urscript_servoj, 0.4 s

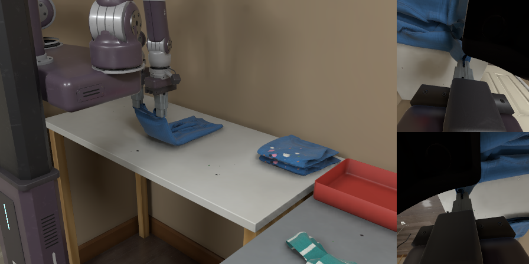R joints -27 11 68 89 0 13 -63, 313 -63 141, -1 0 -100, 100 0 -1, 4. L joints -27 9 72 86 0 15 -64, 317 61 143, 0 0 -100, -100 2 0, 4. Torso joints 847. Base. Camera -581 -1050 624, 68 63 -38, 68 -74 0
servoj([-0.4648, 0.1918, 1.1893, 1.5475, -0.0010, 0.2220, -1.1021]) # right
rq_move(245) # right
servoj([-0.4630, 0.1491, 1.2487, 1.4923, -0.0066, 0.2556, -1.1165]) # left
rq_move(245) # left
set_torso([0.847])
set_base([0.000, 0.000, 0.0000])

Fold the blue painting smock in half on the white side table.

servoj([-0.4085, 0.1931, 1.0893, 1.5023, -0.0021, 0.3659, -1.1576]) # right
servoj([-0.4087, 0.1581, 1.1476, 1.4432, -0.0046, 0.3967, -1.1729]) # left
rq_move(244) # left
set_base([0.000, 0.000, 0.0003])
